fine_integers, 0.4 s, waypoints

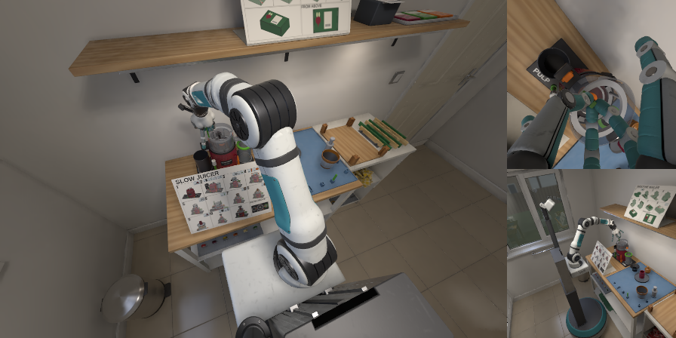R 733 149 314, 42 -4 -91, -7 -100 1, 4, tips 0 -9 146, 89 -29 146, 7 8 147, -6 9 146, -94 -31 143. Base. Head -20 52. Camera 13 162 856, 58 -21 -79, -34 -94 0
73331,14934,31362,30461,-1117,6672,445,0,-891,14604,8863,-2873,14550,723,843,14680,-553,911,14613,-9448,-3064,14350,0,0,0,-3485,9069

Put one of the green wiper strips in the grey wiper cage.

73450,14912,29038,30460,-1114,6685,0,100,106,14005,8856,-2860,14558,323,343,14380,214,-5,13915,-9906,-3205,13961,-8,-22,0,-3479,9070
